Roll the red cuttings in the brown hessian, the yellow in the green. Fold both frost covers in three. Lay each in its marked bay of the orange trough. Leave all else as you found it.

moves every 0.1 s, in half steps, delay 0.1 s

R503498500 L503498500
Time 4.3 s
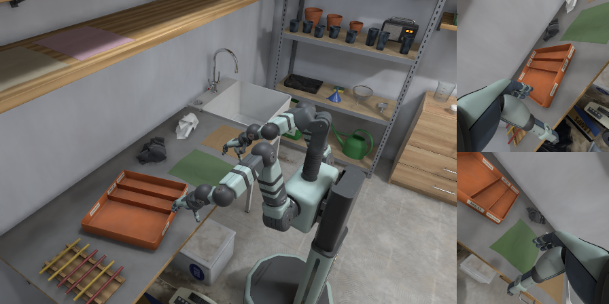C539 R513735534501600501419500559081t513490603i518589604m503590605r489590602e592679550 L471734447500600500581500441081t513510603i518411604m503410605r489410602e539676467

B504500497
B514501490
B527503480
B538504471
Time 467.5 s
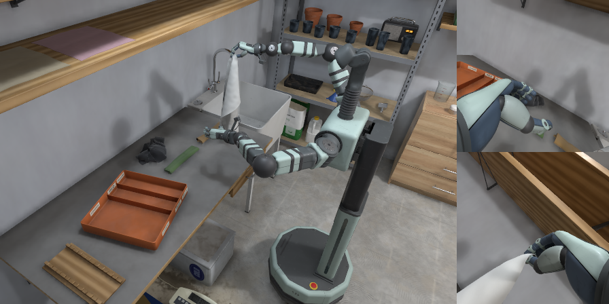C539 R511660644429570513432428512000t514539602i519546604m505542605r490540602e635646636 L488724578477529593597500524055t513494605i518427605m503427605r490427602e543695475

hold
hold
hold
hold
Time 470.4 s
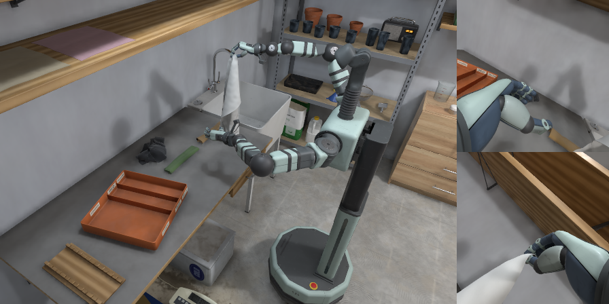C539 R511660644429570513432428512000t514539602i519546604m505542605r490540602e635646636 L488730584484526595599499517054t513494605i518427605m503427605r490427602e541698479

L509540547506516500500
L509542544506514500500e484534544
L509542544506514500500
L509542544506516500500t500499500i500501500m500501500r500501500
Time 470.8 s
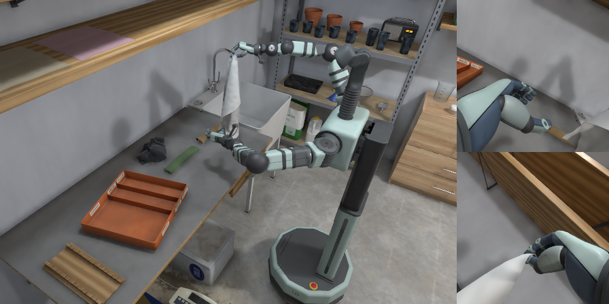C539 R511660644429570513431428512000t514539602i519546604m505542605r490540602e635646636 L490740596496522597600499504053t513493605i518428605m503428605r490428602e536705490

L509540547506516500500t500496500i500502500
L508542545506514500500t500499500i500501500
L509540544506514500500
L508536540506514500500
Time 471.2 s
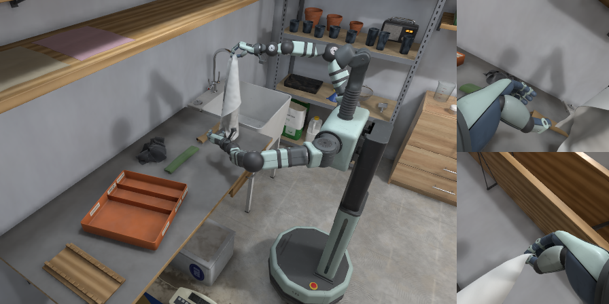C539 R511660644429569513432428512000t514539602i519546604m505542605r490540602e635646636 L491748605507519598600499493050t513491605i518429605m503429605r490428602e535710498

L507528533506510500500
L507522524504508501500
L504510513
L503502503
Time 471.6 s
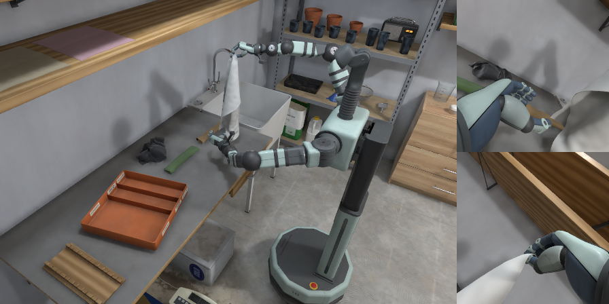C539 R511660644429570513432428512000t514539602i519546604m505542605r490540602e635646636 L493756612516515598599500484050t513492605i518429605m503429605r490428602e535717507

hold
R504498499
L503498500m500501500
L503502509
L503504517t500499500r500501500
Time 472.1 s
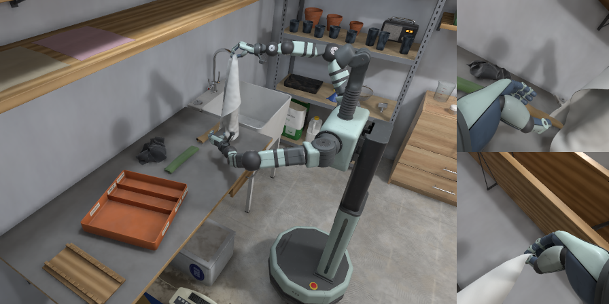C539 R511660644429569513432428512000t514539602i519546604m505542605r490540602e635646636 L493756612515515598599500484050t513492605i518429605m503429605r490428602e535717508

L502508525i500501500
L501510530m500501500
L502510534t500496500i500502500m500502500r500501500
L504510535t500499500i500501500
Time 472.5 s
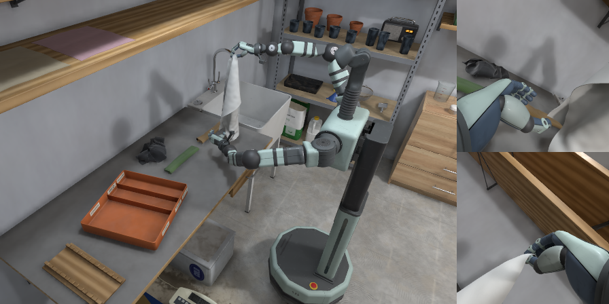C539 R511660644429570513432428512000t514539602i519546604m505542605r490540602e635646636 L492758618516515598599500484049t513491605i518430605m503430606r490429602e535719513

L505508537t500496500i500502500r500502500
L505508537t500490499i500506499m500503499r500503500
L506508538t499500500i500501500m500501500
L508506537t500493499i500505499m500504499r500504500
